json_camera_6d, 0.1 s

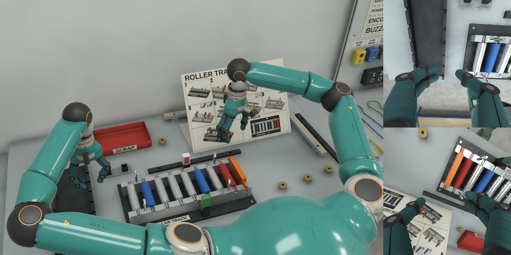R 138 18 1295, 0 80 60, -70 43 -57, 76, tips 0 -52 145, 12 41 143, -12 41 144. L -293 154 1142, 0 79 62, 95 -19 25, 31, tips 0 25 145, 12 -24 147, -12 -24 147. Base. Camera 1003, 0 -78 -62
{"right": {"position": [0.138, 0.018, 1.295], "rotation": [0.715, 0.426, -0.555, -0.699, 0.430, -0.572], "gripper": 0.076, "thumb": [0.000, -0.052, 0.145], "index": [0.012, 0.041, 0.143], "middle": [-0.012, 0.041, 0.144]}, "left": {"position": [-0.293, 0.154, 1.142], "rotation": [-0.310, -0.590, 0.746, 0.951, -0.188, 0.246], "gripper": 0.031, "thumb": [0.000, 0.025, 0.145], "index": [0.012, -0.024, 0.147], "middle": [-0.012, -0.024, 0.147]}, "base": [0.000, 0.000, 0.000]}

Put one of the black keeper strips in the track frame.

{"right": {"position": [0.100, 0.009, 1.332], "rotation": [0.915, 0.252, -0.316, -0.404, 0.559, -0.723], "gripper": 0.057, "thumb": [0.000, -0.043, 0.142], "index": [0.012, 0.029, 0.131], "middle": [-0.012, 0.029, 0.131]}, "left": {"position": [-0.293, 0.154, 1.142], "rotation": [-0.310, -0.590, 0.745, 0.951, -0.189, 0.245], "gripper": 0.032, "thumb": [0.000, 0.024, 0.145], "index": [0.012, -0.024, 0.147], "middle": [-0.012, -0.023, 0.147]}, "base": [0.000, 0.000, 0.000]}
